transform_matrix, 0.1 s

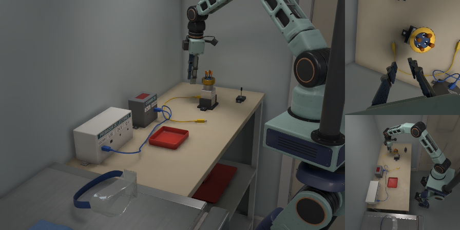R 650 -140 118, 13 -2 -99, -81 57 -12, 39. Base. Camera -446 1107 652, 64 -66 -40, -72 -69 -2
matrix: -0.571 -0.811 0.128 0.650 -0.819 0.573 -0.025 -0.140 -0.053 -0.119 -0.991 0.118; gripper: 0.039
base: 0.000 0.000 0.000

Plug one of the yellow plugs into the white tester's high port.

matrix: -0.706 -0.708 -0.004 0.652 -0.707 0.706 -0.037 -0.184 0.029 -0.023 -0.999 0.094
